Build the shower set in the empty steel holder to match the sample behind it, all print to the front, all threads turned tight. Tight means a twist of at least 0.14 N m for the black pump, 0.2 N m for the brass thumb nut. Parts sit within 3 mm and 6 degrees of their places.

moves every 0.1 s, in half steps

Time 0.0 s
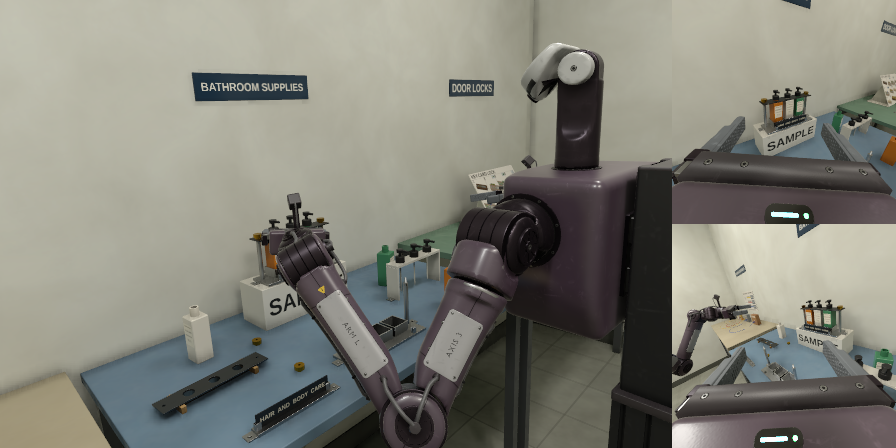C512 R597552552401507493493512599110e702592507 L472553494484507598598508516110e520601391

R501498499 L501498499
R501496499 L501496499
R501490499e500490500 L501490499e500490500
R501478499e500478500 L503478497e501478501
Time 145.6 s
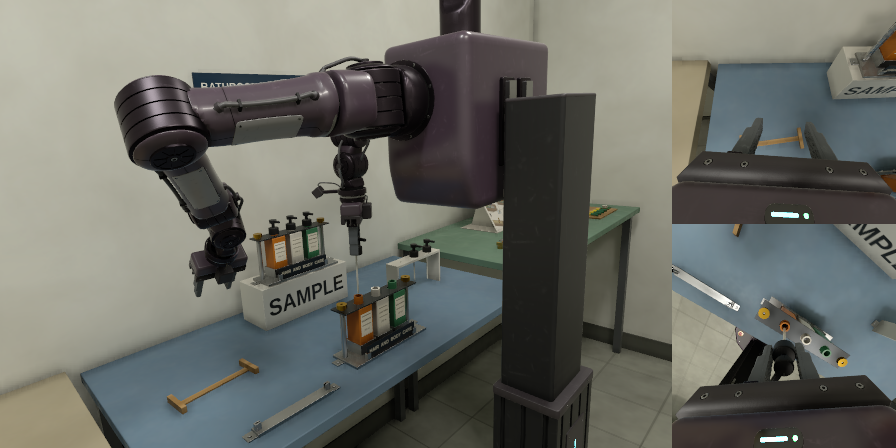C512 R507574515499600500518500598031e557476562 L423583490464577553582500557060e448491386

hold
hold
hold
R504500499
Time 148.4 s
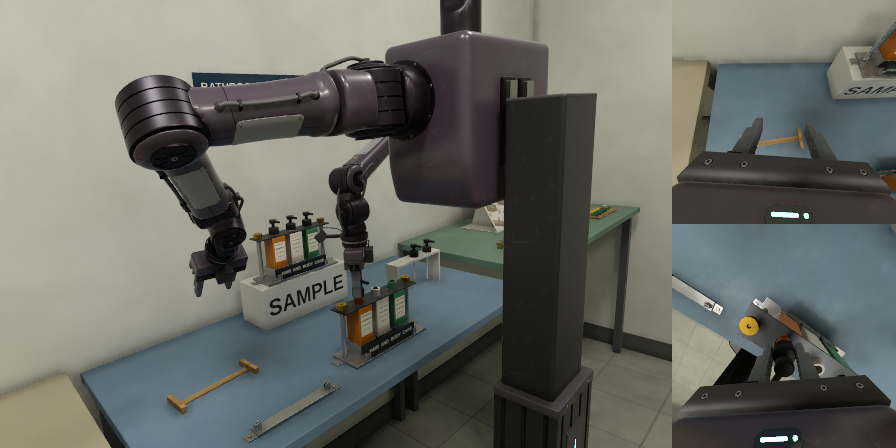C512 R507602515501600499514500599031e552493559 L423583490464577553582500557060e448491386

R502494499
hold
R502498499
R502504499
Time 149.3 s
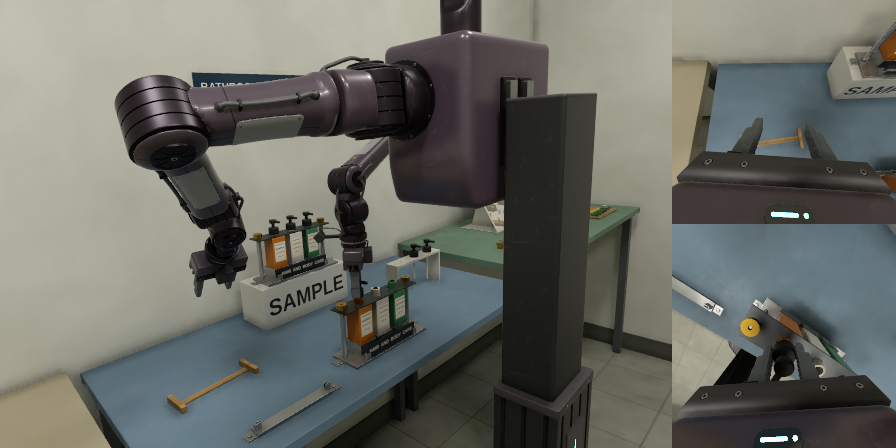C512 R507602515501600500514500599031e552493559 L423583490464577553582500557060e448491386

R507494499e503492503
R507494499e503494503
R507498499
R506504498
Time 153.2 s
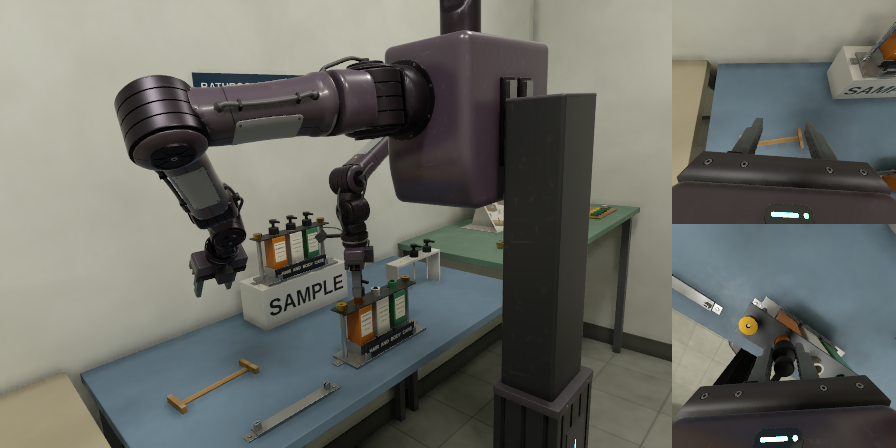C512 R507601516501600500514500599031e552492559 L423583490464577553582500557060e448490386

R499498498
R502506499
R503510500
hold
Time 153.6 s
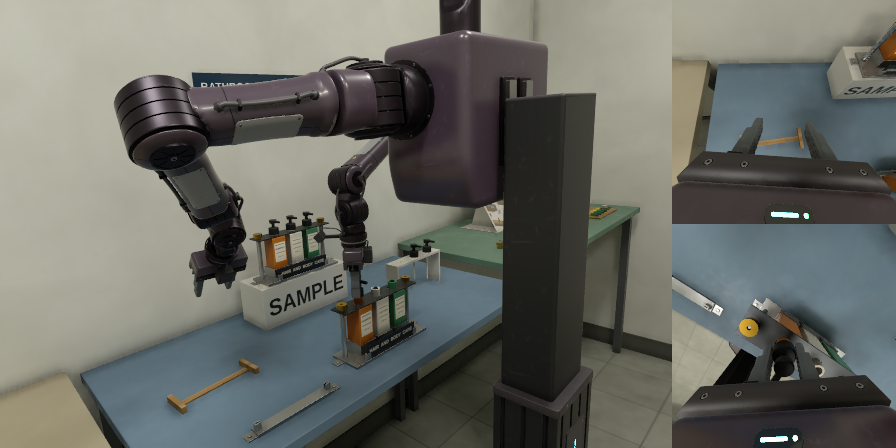C512 R507602516501600500514500599031e552493559 L423582490464577553582500557060e448490386

R503506500
hold
hold
R503498500
R503492497
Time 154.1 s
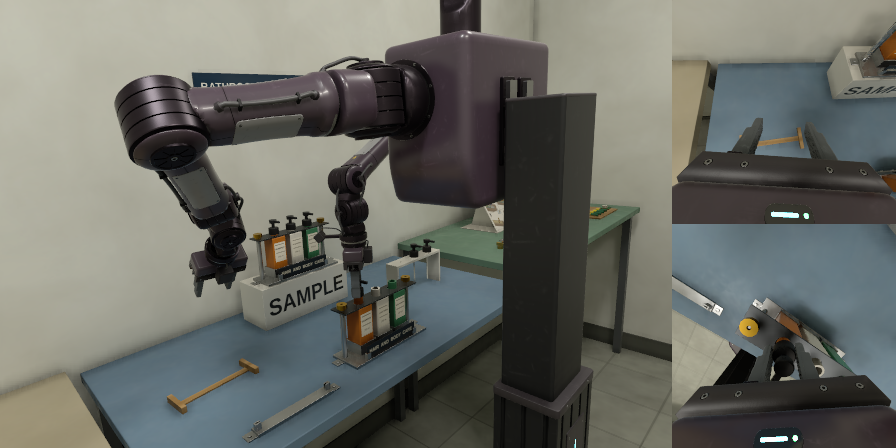C512 R507602516501600500514500599031e552493559 L423583490464577553582500557060e448490386

R505492496
R506498498
R506506498
R504510499
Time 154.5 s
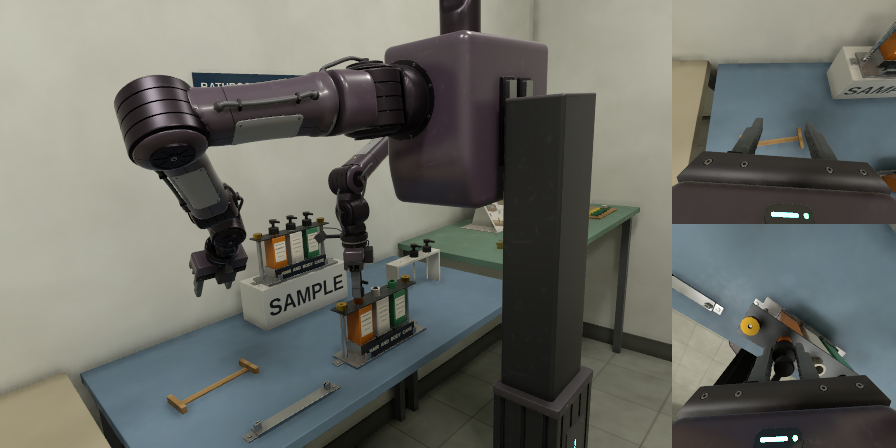C512 R507602515501600500514500599031e552493559 L423583490464577553582500557060e448490386

hold
hold
R503486500
R503466500
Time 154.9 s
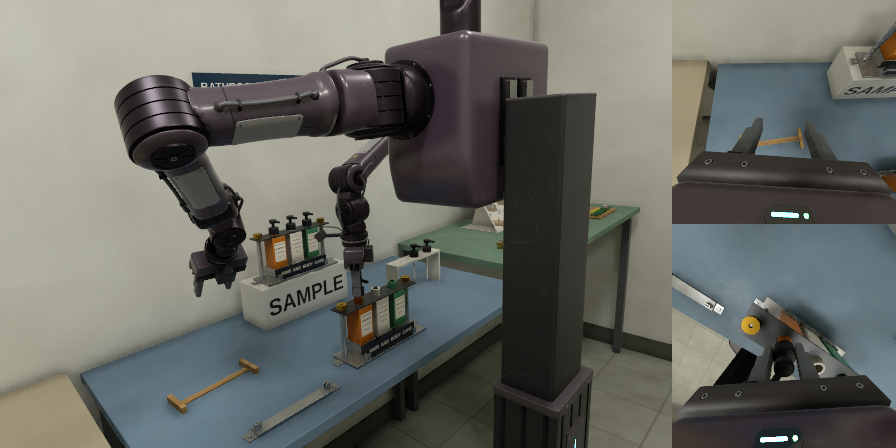C512 R507600515500600500514500599031e552492559 L423583490464577553582500557060e448490386

R503456500
R504460499
R503474500
hold
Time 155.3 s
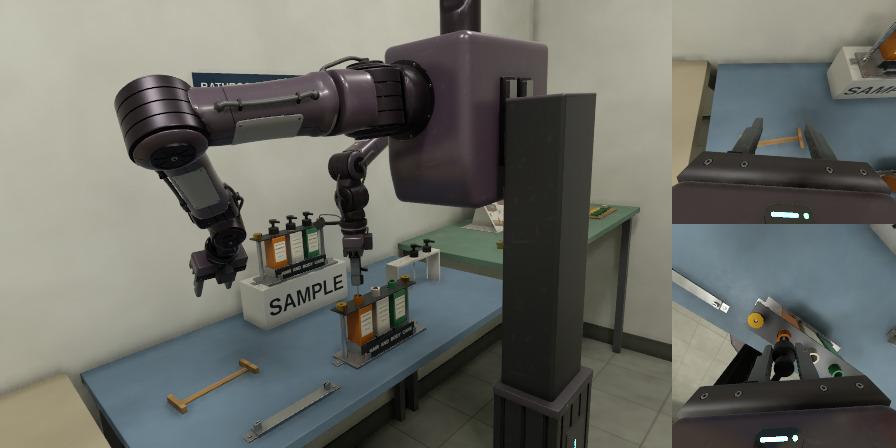C512 R507593515500600500514500599031e553488560 L423583490464577553582500557060e448490386

hold
hold
hold
hold
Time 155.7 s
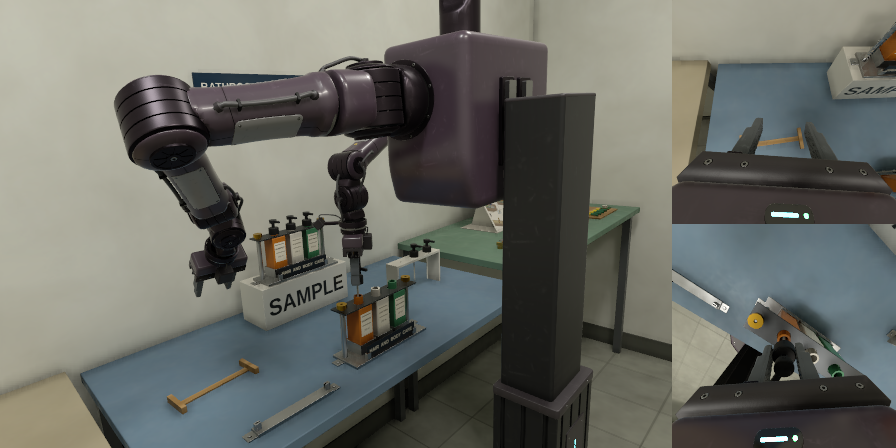C512 R507593515501600500514500599031e553488560 L423583490464577553582500557060e448490386

R506498498
hold
hold
hold
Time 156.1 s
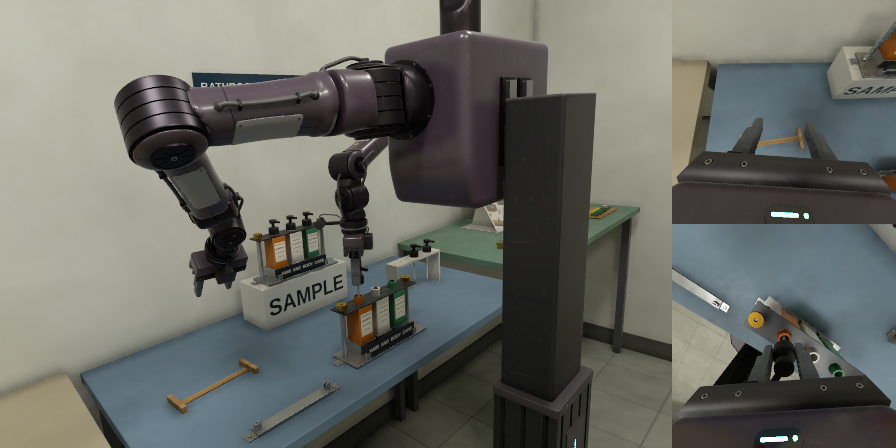C512 R507593515500600500514500599031e553488560 L423583490464577553582500557060e448490386

R504518502
R503538503e492518494
R504538502e491518492
R503526500
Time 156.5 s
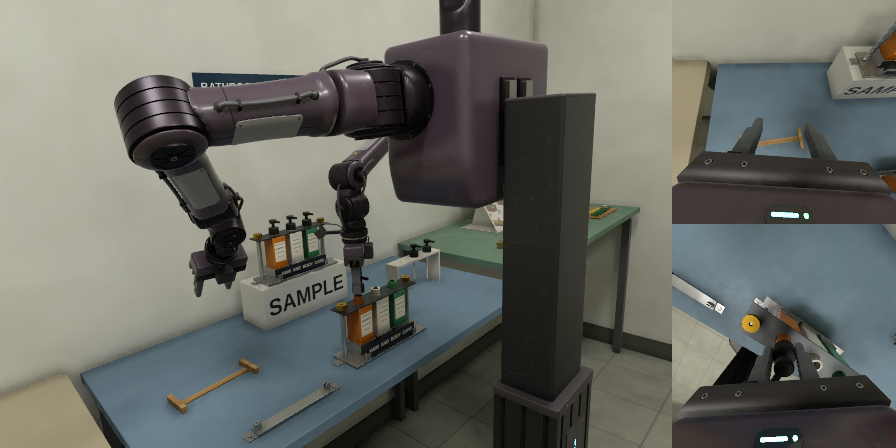C512 R507599515501600500514500599031e552491559 L423583490464577553582500557060e448490386

R503514500
hold
hold
R502502499
R500504497
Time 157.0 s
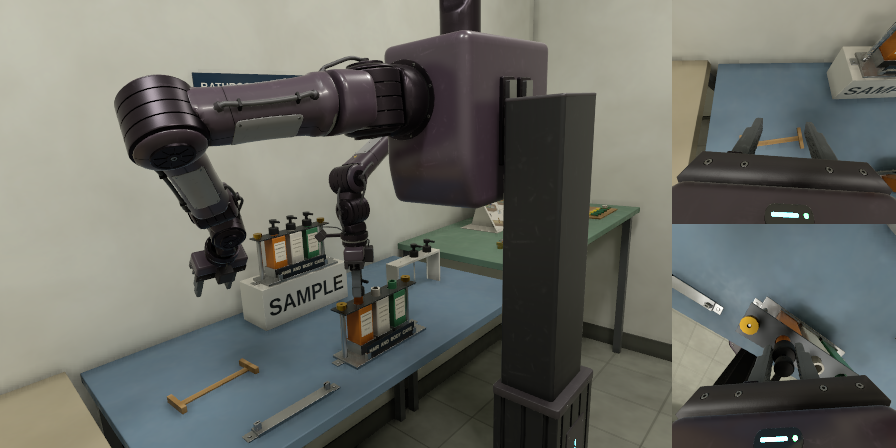C512 R507602515500600500514500599031e552492559 L423583490464577553582500557060e448490386

R502508499
R503508500
R503504500
hold
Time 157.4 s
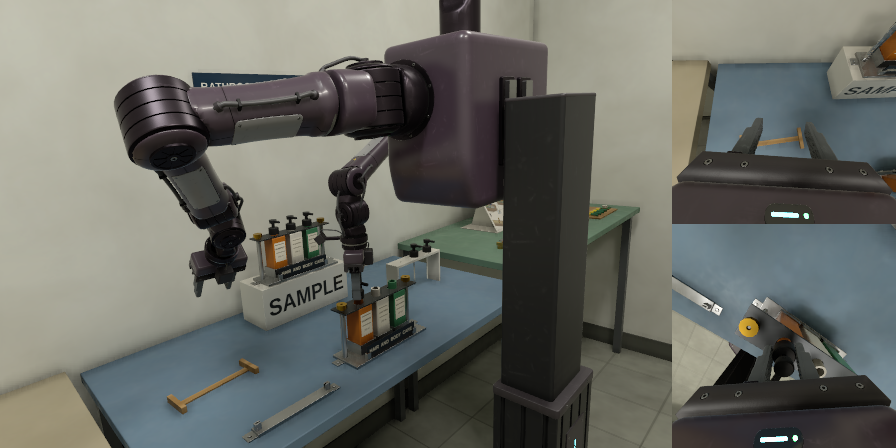C512 R507603515501600500514500599031e551493559 L423583490464577553582500557060e448490386

hold
R503504500
R504508499
R504506499
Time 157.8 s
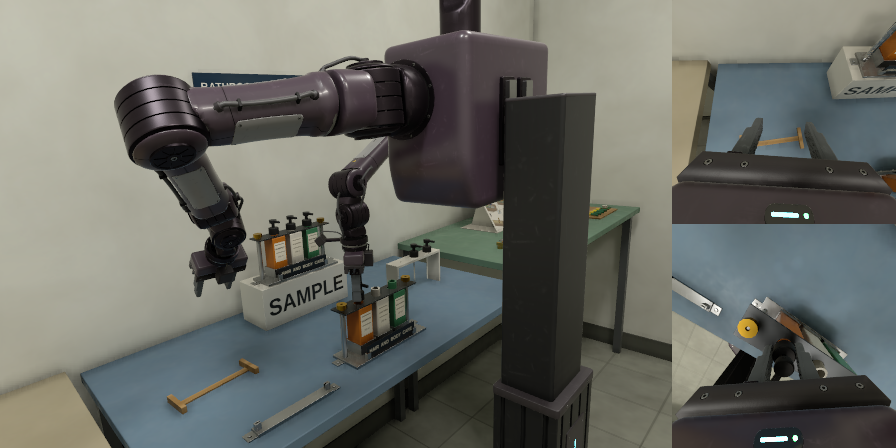C512 R507604515501600500514500599031e551494558 L423583490464577553582500557060e448490386

R503502500
R503500500
hold
hold
R503500500501542502500
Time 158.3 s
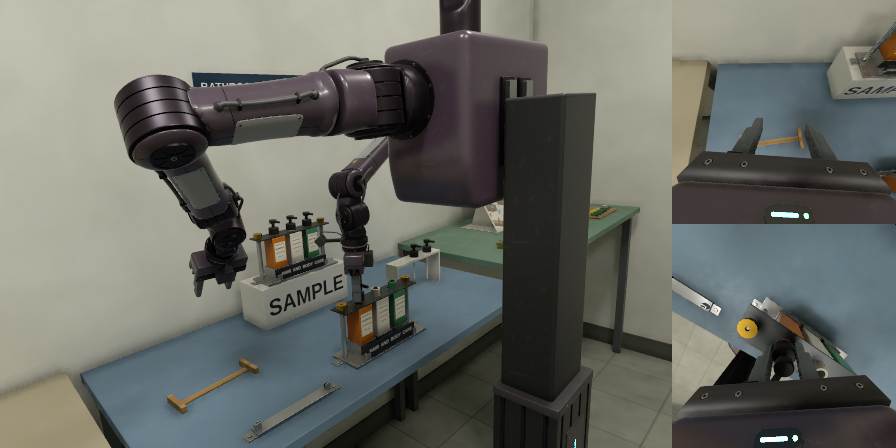C512 R507605515501600500514500599031e551494558 L423583490464577553582500557060e448490386

R503500500501584502500
R503500500500600500500
R503500500500602500500
R503500500500602500500e513528502
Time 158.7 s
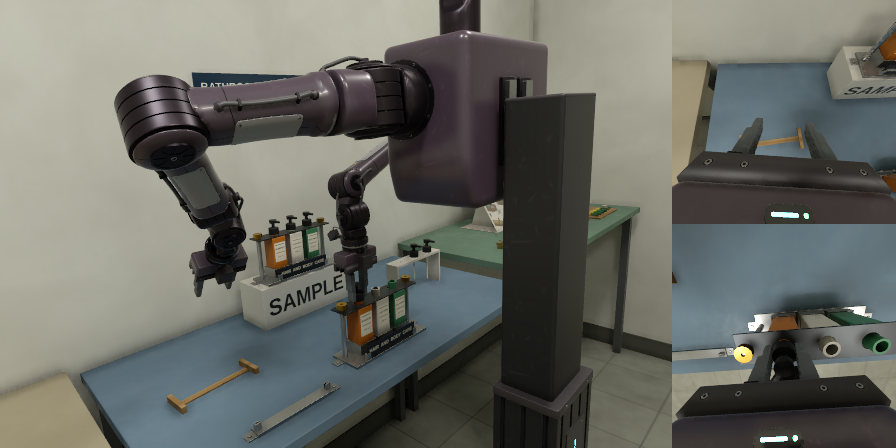C512 R507605515500600500580500560031e555501560 L423583490464577553582500557060e448490386

R503500500500602500500
R503500497500602500500
R503500497500600500500
R502500499500600500500
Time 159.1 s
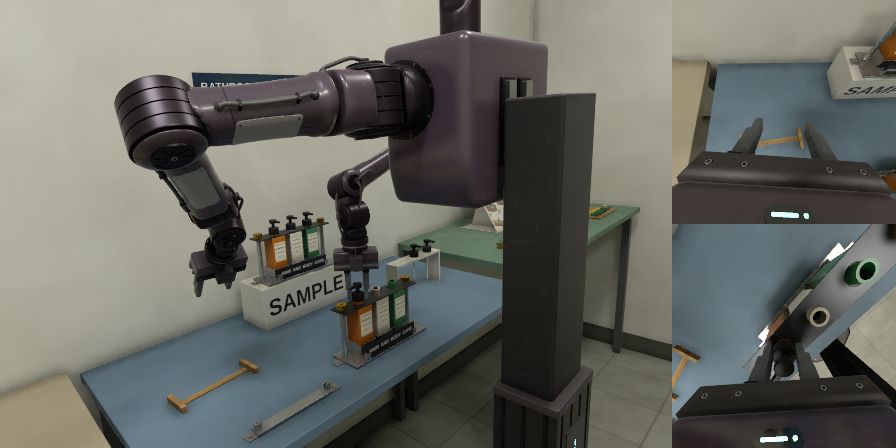C512 R507605515500600500600500497031e558507560 L423583490464577553582500557060e448490386

R502500499500602500500e506518498
R502500499500600500500e499502498
R502500499500600500500e499500498
R502500499498602501500e496496498
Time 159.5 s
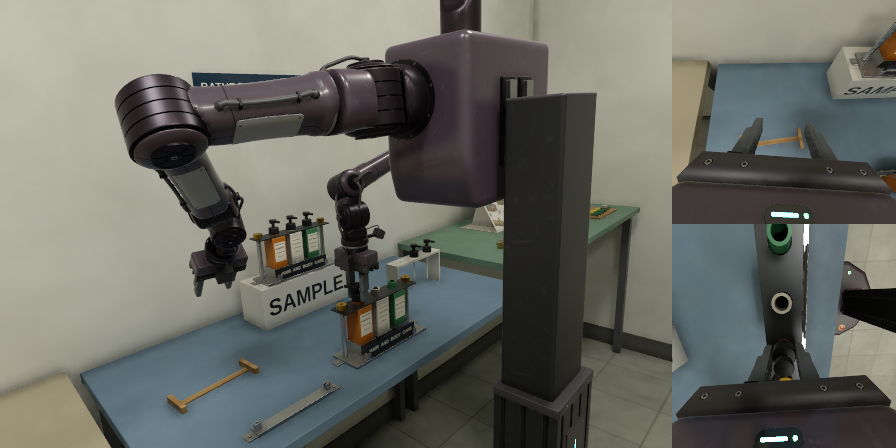C512 R507605515500600500563500422031e559509560 L423583490464577553582500557060e448490386

R502500499498602501500e500500500
R502500499500600500500e497498500
R500500500500602500500
R500500500498602501500e500502500
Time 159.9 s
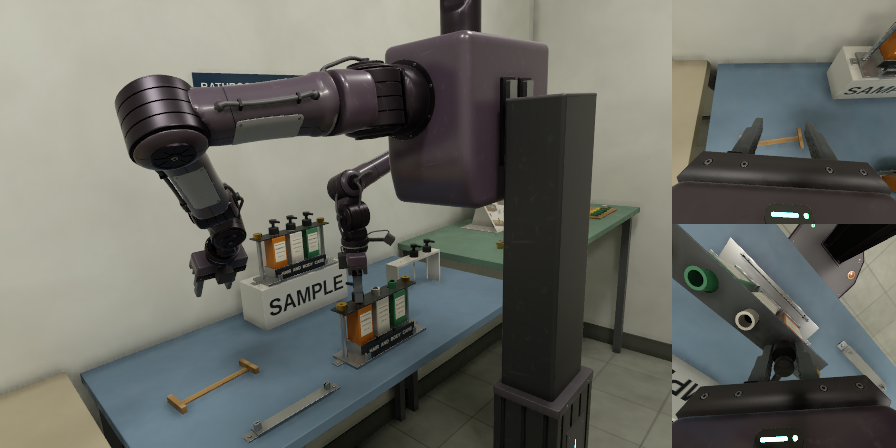C512 R507605515500600500491500400031e559510560 L423583490464577553582500557060e448490386

R501500502498594501513
R501500502498558501500e502502499
hold
R503500500500502500500
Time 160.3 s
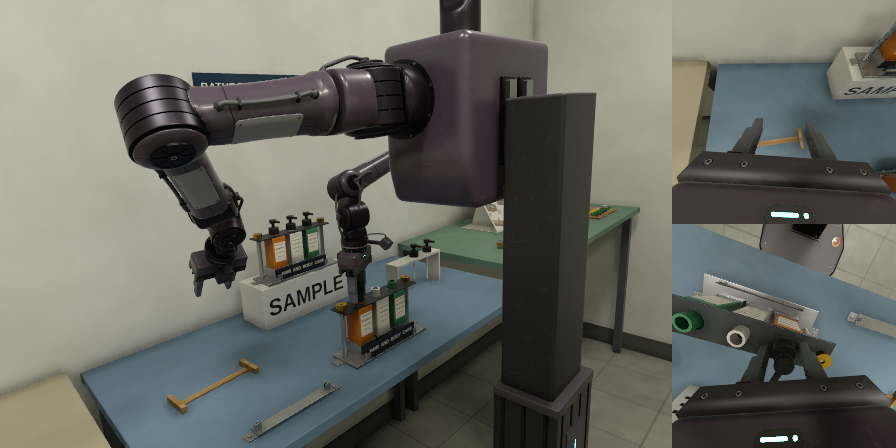C512 R507605515500600500457500410044e560510560 L423583490464577553582500557060e448490386

R504492499
R503450497e496472508
R503414500500492500500e494444515
R503436500500454500500
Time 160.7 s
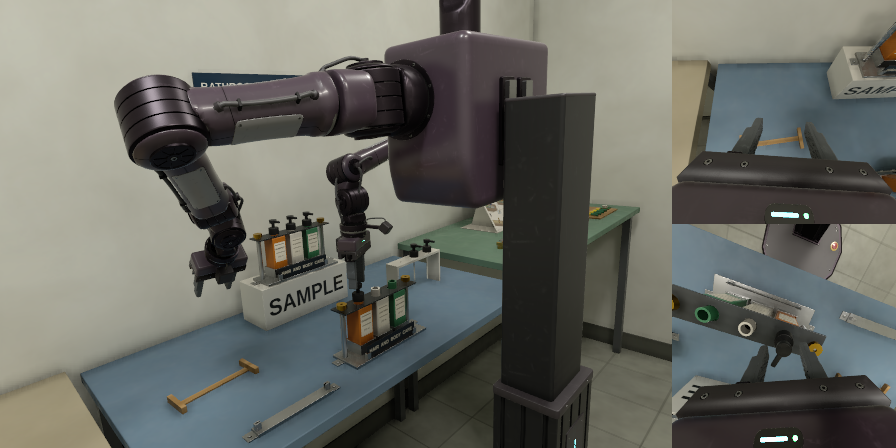C512 R507593515500600500464500407044e559504562 L423583490464577553582500557060e448490386

R504478499500412500500
R504498499500392500500
R503500500500390500500e487472498
R503498500500390500500
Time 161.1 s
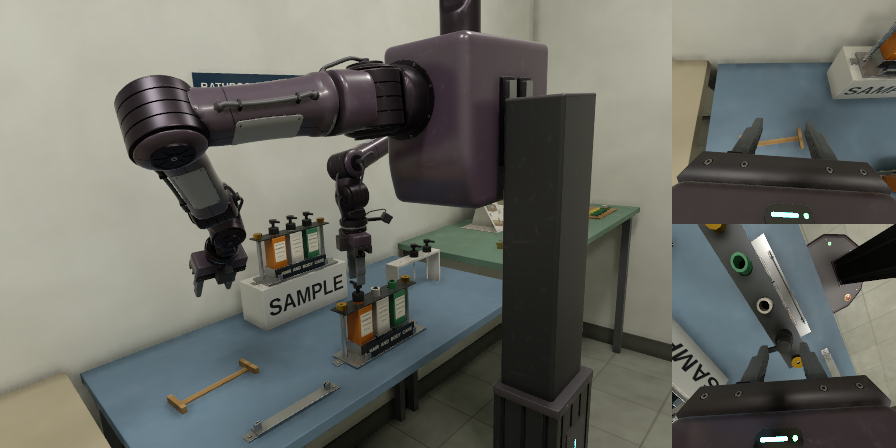C512 R507593515500600500541500409044e557497562 L423583490464577553582500557060e448490386

R503498500500390500500
R503498500500390500500e489472496
R503498500500390500500
R502498499500390500500e486468493
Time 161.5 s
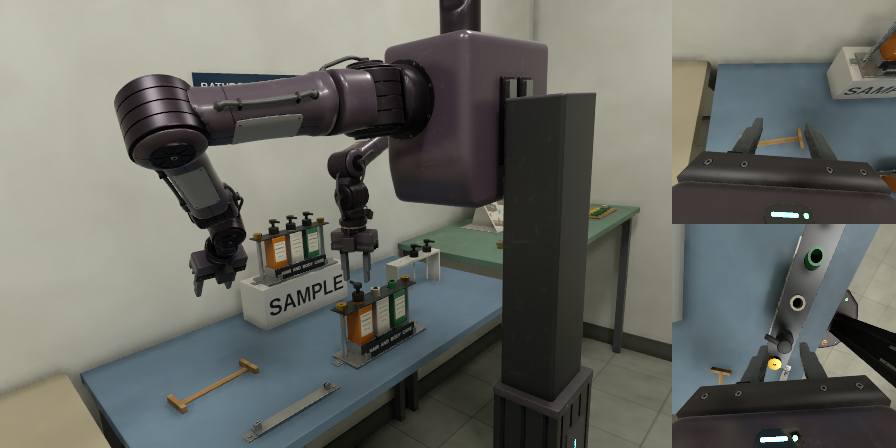C512 R507592515500600500595500470044e555491561 L423583490464577553582500557060e448490386

R503500497498390501500
R504500499498390501500e488466492
R504498499500390500500
R503498500501390502500
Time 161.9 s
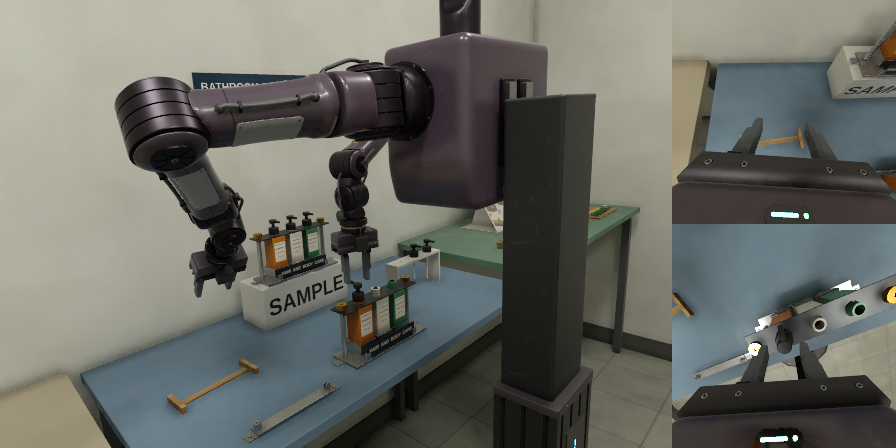C512 R507592515500600500587500550044e552484559 L423583490464577553582500557060e449491386

R503498500500390500500e486464486
R503498500500388500500
R503498500500388500500
R503498500498390501500e483466480
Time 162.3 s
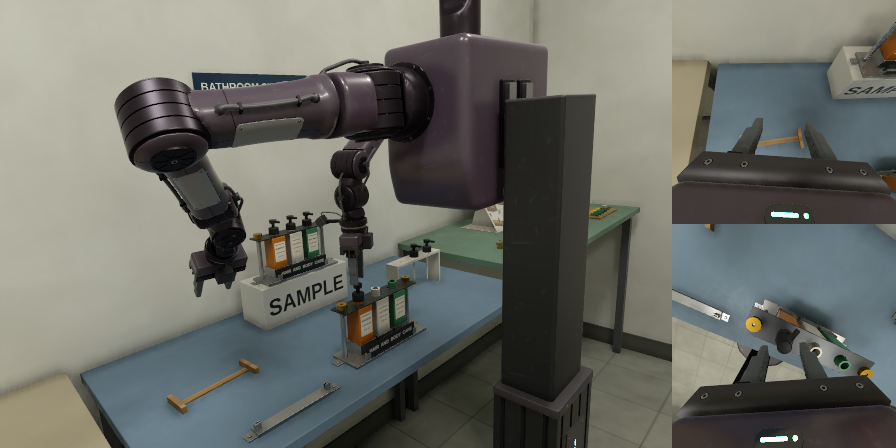C512 R507592515500600500520500598044e549477556 L423583490464577553582500557060e449491386

R503498500498390501500
R503500500500390500500
R504500499500390500500
R503498500498390501500
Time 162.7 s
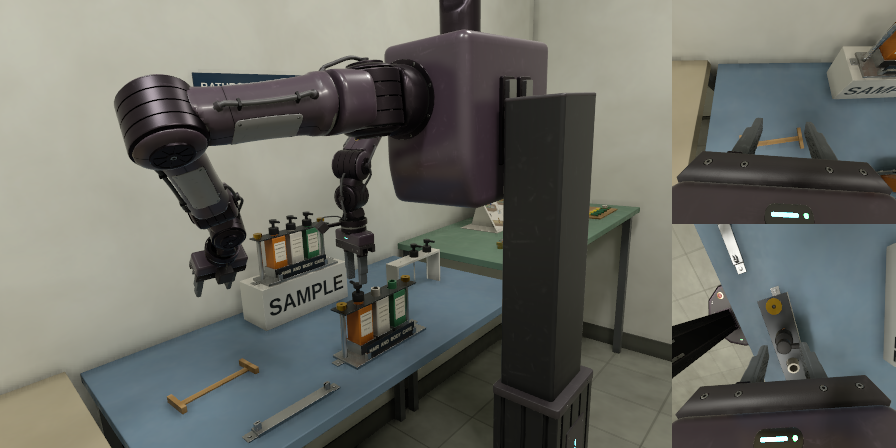C512 R507592515500600500441500581044e545469551 L423583490464577553582500557060e448490386

R503498500498390501500e496490493
R503498500500390500500e500504500
R503506500500398500500e500516506
R503546500500436500500e493556511
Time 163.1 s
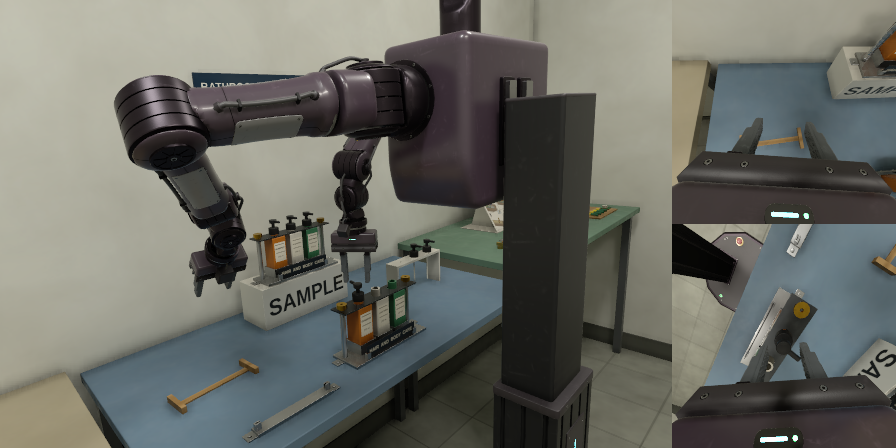C512 R507594515500600500401500517044e545469550 L423582490464577553582500557060e448490386

R503582500500478500500e493596516
R504564499e499574511
R504522502 Le498504501
hold
